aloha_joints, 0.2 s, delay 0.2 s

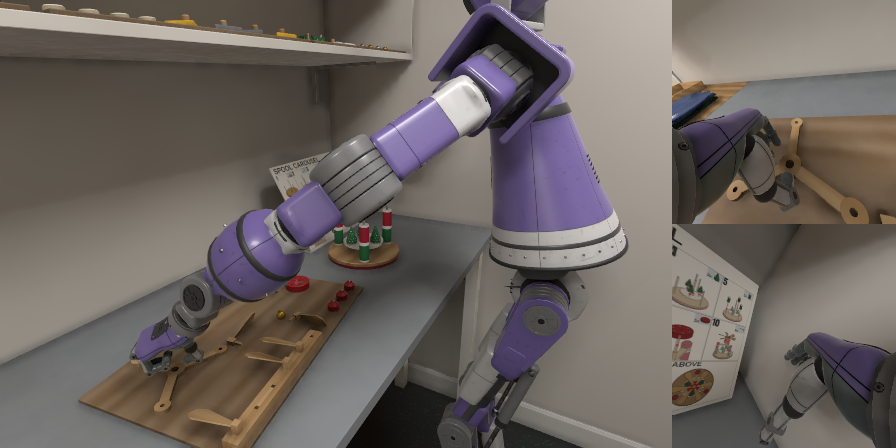R joints -63 132 30 108 25 -79 140, 490 -400 172, 27 -32 -91, 59 -69 42, 96, tips 15 -12 123, 21 106 124, 4 106 125, -13 107 122. L joints 51 67 -75 55 82 -12 41, 460 574 29, 19 -22 -96, -76 -65 -1, 28, tips 16 -17 107, 16 -77 108, 6 -43 75, -10 -40 66. Torso joints 521. Base. Camera -135 899 501, 53 -78 -33, -84 -54 -4
[0.892, 1.169, -1.315, 0.963, 1.427, -0.215, 0.722, 0.29, 0.016, -0.017, 0.107, 0.016, -0.077, 0.108, 0.006, -0.043, 0.075, -0.010, -0.040, 0.066, -1.106, 2.305, 0.525, 1.883, 0.437, -1.380, 2.451, 1.00, 0.015, -0.012, 0.123, 0.021, 0.106, 0.124, 0.004, 0.106, 0.125, -0.013, 0.107, 0.122, 0.521, 0.000, 0.000, 0.000]

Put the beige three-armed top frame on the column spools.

[0.889, 1.142, -1.320, 0.936, 1.382, -0.211, 0.786, 0.29, 0.016, -0.017, 0.107, 0.016, -0.077, 0.108, 0.007, -0.043, 0.074, -0.010, -0.041, 0.066, -1.106, 2.305, 0.525, 1.883, 0.437, -1.381, 2.451, 1.00, 0.015, -0.012, 0.123, 0.021, 0.106, 0.124, 0.004, 0.106, 0.125, -0.013, 0.107, 0.122, 0.521, 0.000, 0.000, 0.000]
